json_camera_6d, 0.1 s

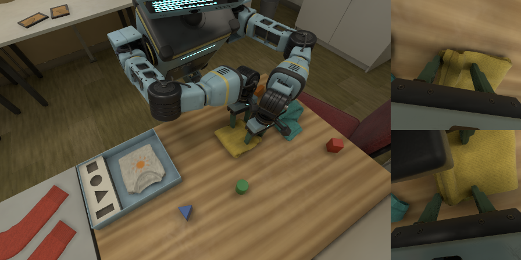R 189 -34 832, 4 72 69, -87 36 -33, 63. L 237 31 787, -6 58 81, -86 39 -34, 63. Base. Camera 1456, -6 -56 -83
{"right": {"position": [0.189, -0.034, 0.832], "rotation": [0.489, 0.586, -0.646, -0.871, 0.365, -0.329], "gripper": 0.063}, "left": {"position": [0.237, 0.031, 0.787], "rotation": [0.512, 0.715, -0.476, -0.857, 0.388, -0.340], "gripper": 0.063}, "base": [0.000, 0.000, 0.000]}

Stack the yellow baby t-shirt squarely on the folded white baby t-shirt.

{"right": {"position": [0.190, -0.031, 0.834], "rotation": [0.489, 0.584, -0.648, -0.871, 0.364, -0.329], "gripper": 0.063}, "left": {"position": [0.236, 0.033, 0.791], "rotation": [0.513, 0.715, -0.476, -0.857, 0.388, -0.340], "gripper": 0.063}, "base": [0.000, 0.000, 0.000]}
